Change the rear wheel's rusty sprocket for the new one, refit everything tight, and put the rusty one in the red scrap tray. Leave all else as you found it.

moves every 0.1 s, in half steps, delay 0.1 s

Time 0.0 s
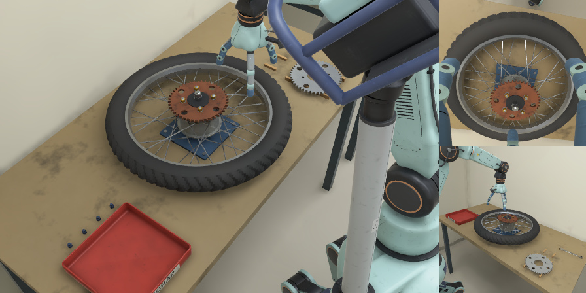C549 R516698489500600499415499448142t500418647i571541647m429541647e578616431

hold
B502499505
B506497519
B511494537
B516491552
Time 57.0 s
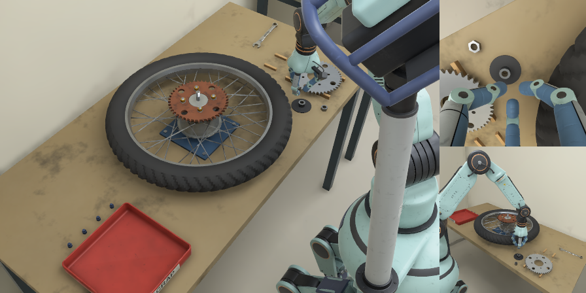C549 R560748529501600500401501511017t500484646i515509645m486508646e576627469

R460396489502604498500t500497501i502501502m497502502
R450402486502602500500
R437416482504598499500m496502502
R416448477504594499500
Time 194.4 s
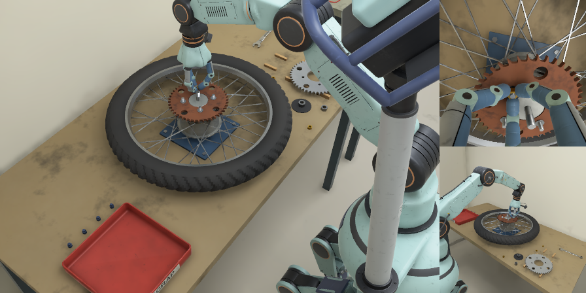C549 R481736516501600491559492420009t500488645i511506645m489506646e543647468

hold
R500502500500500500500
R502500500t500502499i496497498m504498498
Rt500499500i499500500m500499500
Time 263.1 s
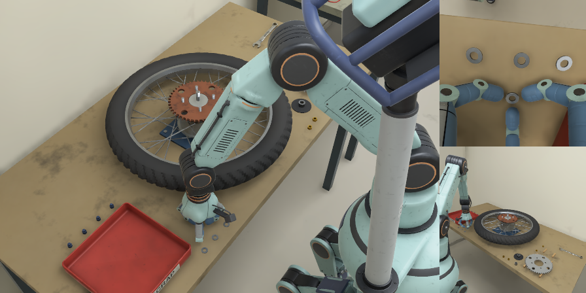C549 R486772417500600500412500453027t500478632i519511631m481510632e534637426

R500452500t500503499i499499499m501499499
R502448500t500507498i494496497m506496497
R500462500t500503499i499499499m502499499
R500484500t500502499i497498499m503498499
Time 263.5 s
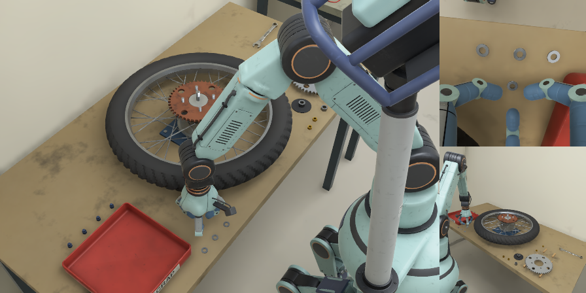C549 R486763417500600500412500453028t500479632i519511632m481511632e539632426

Rt500498501i501501501m499501501
Rt500501500i498499500m502499500
Rt500502499i497498499m503498499
R501484504500496500500t500488502i511506503m488507503
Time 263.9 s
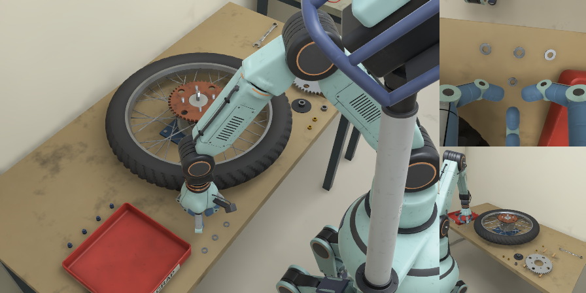C549 R486761417500600500412500453024t500480632i517510631m483510631e540631426

R499460510500492500500t500483509i520511514m480512514
R500434514500488500500t500468515i530518515m469518515
R502412518500480500500t500464511i535520510m465520510
R503400524500476500500t500464505i530518503m470517503
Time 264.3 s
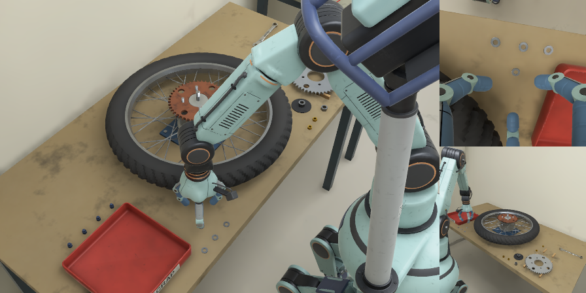C549 R486750420500600500416500446075t500456644i540523645m460523645e545627427

R500396528500478500500t500477501
R500406544500482500500t500488499
R503428570502486498500
R504456592502492498500t500498500
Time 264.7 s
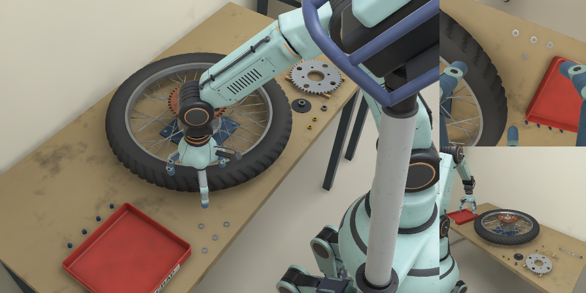C549 R486729428499600500425499434132t500426647i564537647m436537647e558619430

R502482605500496500500
R503498613500496500500
R505502612502496500500
R505502612502496500500
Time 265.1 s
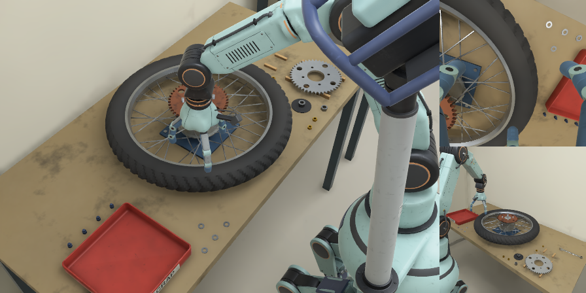C549 R486725451500600499428499430133t500425647i564538646m436537647e561619435

R504504610502496500500
R503504613502494500500
R505502612502492500500
R504502608502492500500
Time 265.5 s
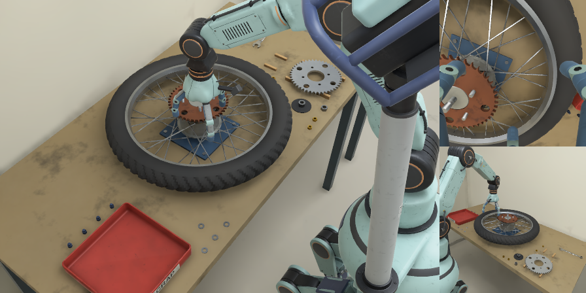C549 R487725476500600499431499427133t500425647i564538646m436537647e558622443

R504502606502490500500
R503502598502488500500
R503504586502486500500
R504504574502488500500
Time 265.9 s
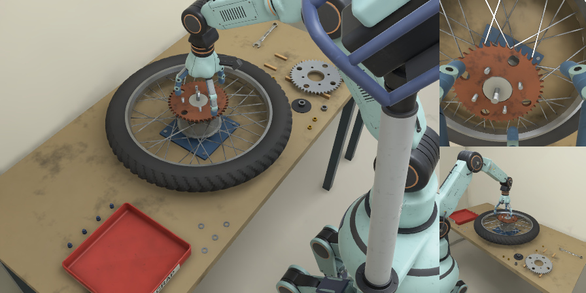C549 R487726499500600500438500422133t500425647i564538646m436537647e554628453

R502506562
R500510546
R502516528
R502514514500502500500
